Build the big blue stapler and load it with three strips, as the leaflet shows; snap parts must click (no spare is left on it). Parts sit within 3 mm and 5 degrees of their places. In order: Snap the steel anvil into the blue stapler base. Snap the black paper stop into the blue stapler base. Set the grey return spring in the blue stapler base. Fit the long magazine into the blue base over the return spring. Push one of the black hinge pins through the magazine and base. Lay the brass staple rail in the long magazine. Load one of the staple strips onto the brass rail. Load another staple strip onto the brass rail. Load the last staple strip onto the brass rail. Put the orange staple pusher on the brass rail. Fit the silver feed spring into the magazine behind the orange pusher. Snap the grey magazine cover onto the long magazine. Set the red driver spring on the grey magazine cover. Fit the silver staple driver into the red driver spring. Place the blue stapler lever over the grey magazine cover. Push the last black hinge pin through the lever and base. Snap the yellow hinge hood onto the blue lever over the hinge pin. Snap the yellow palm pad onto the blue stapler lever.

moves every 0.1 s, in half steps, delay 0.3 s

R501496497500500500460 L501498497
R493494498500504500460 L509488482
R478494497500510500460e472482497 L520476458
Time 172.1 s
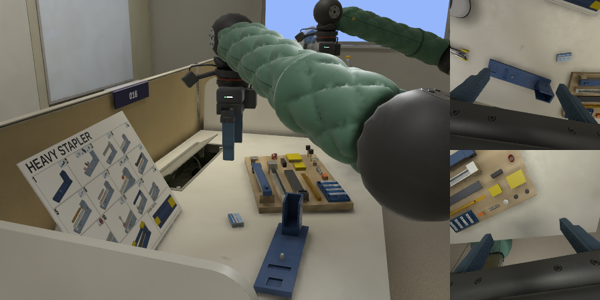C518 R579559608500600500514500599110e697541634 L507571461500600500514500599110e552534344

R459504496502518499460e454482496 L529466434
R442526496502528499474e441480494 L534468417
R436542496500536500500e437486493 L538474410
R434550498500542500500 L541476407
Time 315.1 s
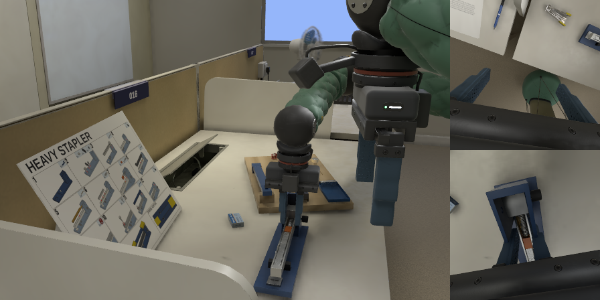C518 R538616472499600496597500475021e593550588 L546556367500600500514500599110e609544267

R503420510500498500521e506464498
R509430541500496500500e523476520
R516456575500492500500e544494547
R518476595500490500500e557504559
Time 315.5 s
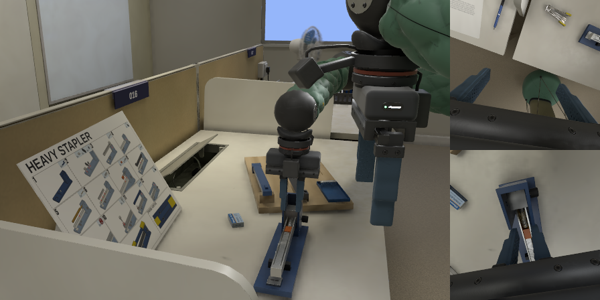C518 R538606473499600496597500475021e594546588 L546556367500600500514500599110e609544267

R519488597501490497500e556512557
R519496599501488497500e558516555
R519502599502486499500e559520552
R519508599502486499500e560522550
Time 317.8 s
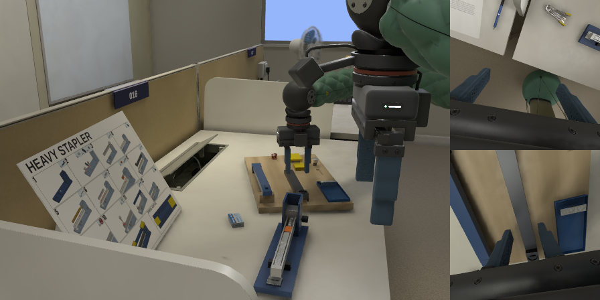C518 R552613543502600499600498507042e646555626 L546556367500600500514500599110e609544267

hold
R502516499
R502536499501500497500
R502540499
R500534500
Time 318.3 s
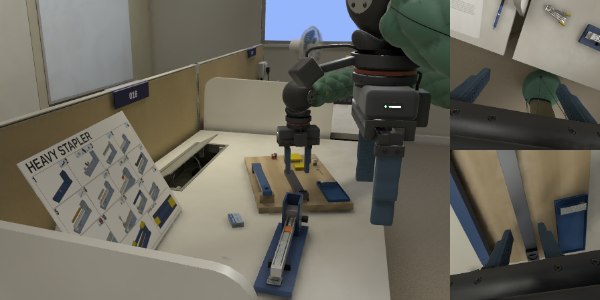C518 R552612543502600499600498507042e646555626 L546556367500600500514500599110e609544267

R502526499
R503518501
R503512501
R502506499
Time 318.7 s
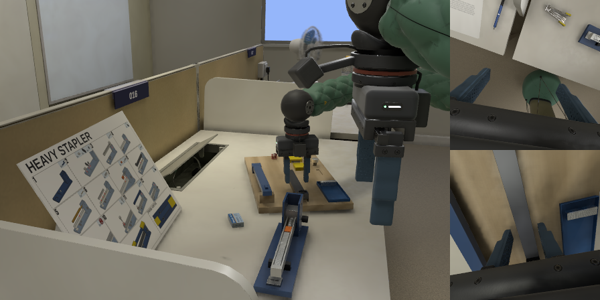C518 R551621543504600500600496506042e645558626 L546556367500600500514500599110e609544267

R502502499
hold
R502498499500500500460
R502496499500500500460
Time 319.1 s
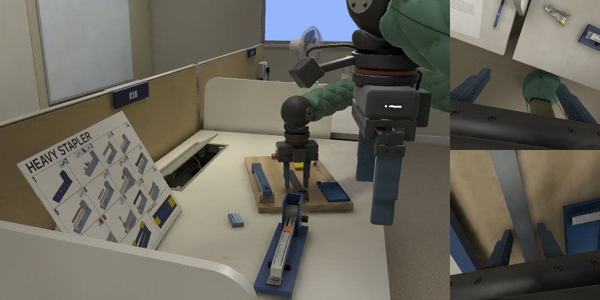C518 R552624543503600500600497507042e645559626 L546556367500600500514500599110e609544267

R502496499500500500460
R503498501500500500462
hold
hold
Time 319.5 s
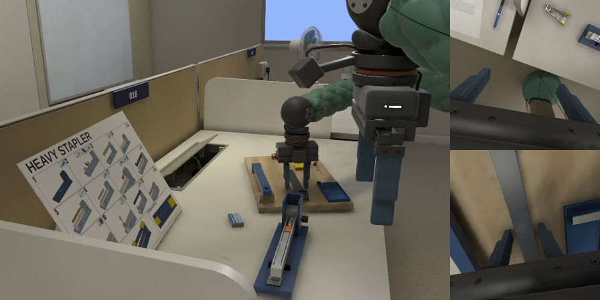C518 R552624543504600500600496507028e645559626 L546556367500600500514500599110e609544267

R500498500
hold
hold
hold
R499478496
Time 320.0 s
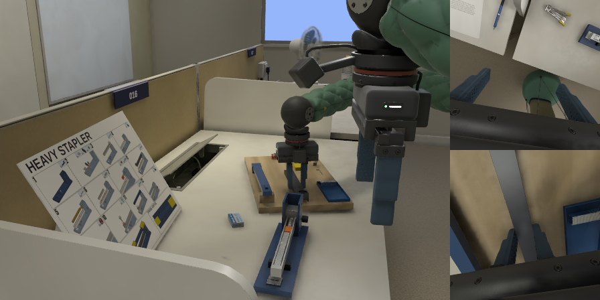C518 R552624543504600500600496507026e645559626 L546556367500600500514500599110e609544267

R493456490e483482493
R485436473500502500500e462472481
R479426454500504500500e450468474
R476426438501506502500
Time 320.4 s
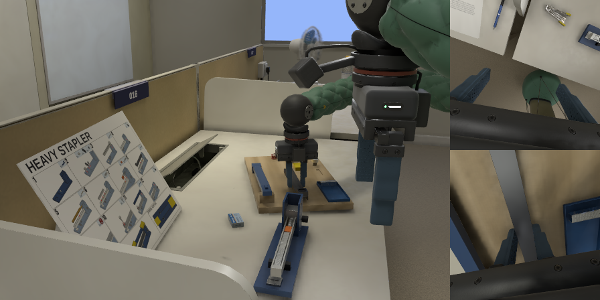C518 R551621542504600500600496507026e644559626 L546556367500600500514500599110e609544267

R477428430501506502500
R479430423500506500500
R480434420500506500500
R481438416501506502500e429464449
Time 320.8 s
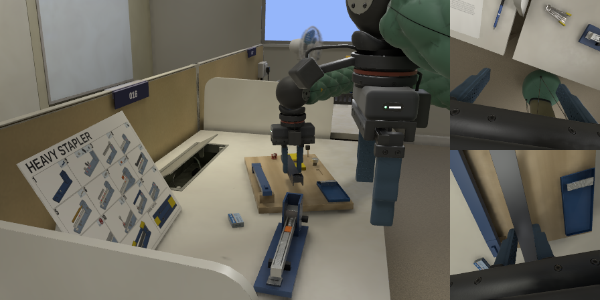C518 R545605530503600500600497503026e633550620 L546556367500600500514500599110e609544267

R481442414501508502500e430462445
R482444411500508500500e428466441
R482450411500508500500e433472442
R481454409499508503500e433472436
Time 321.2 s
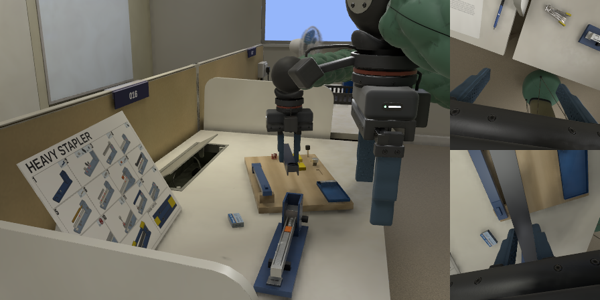C518 R541594514503600500600497498026e623545613 L546556367500600500514500599110e609544267

R483458409499508503500e434474431
R484462404501508502500e432478427
R484470404501508502500e436478424
R485480402499508503500e437484422
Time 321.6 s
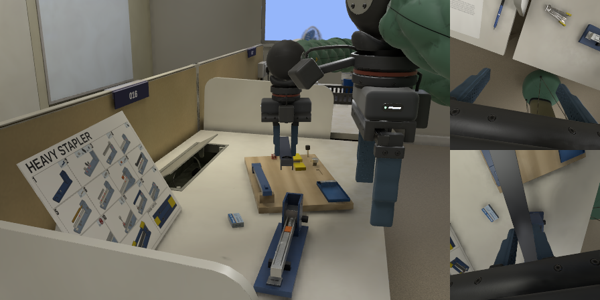C518 R536583492502600500600498491026e606535597 L546556367500600500514500599110e609544267

R486488399499508503500e438486419
R489502401501508502500e439494417
R489518403500508500500e441502416
R493540414498508501500
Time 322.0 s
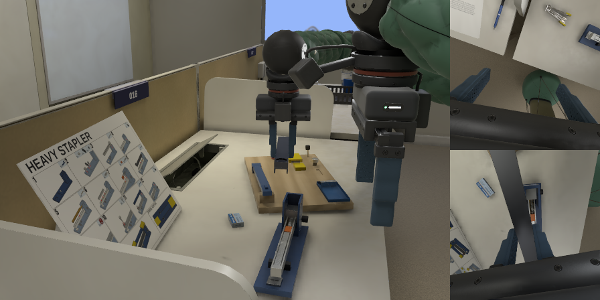C518 R532578471501600500599499485026e593530581 L546556367500600500514500599110e609544267

R496558423499506503500
R500576441499506503500
R503586457501506502500
R506586473
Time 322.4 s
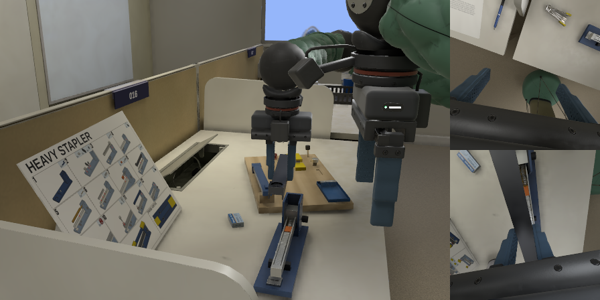C518 R530587451501600501598499480026e582531566 L546556367500600500514500599110e608544267

R508576485498504501500e481542481
R506560494498504501500
R506542498
R506526500
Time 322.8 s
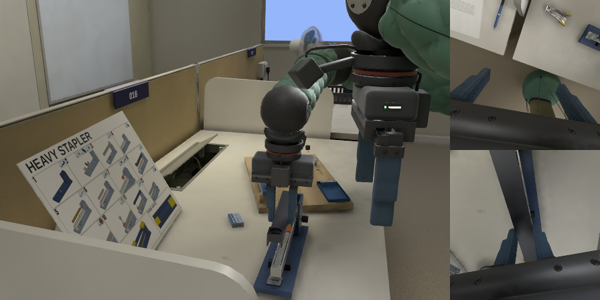C518 R530603444500600501597500477026e578538561 L546556367500600500514500599110e608544267

R504512501
R501502502
hold
hold
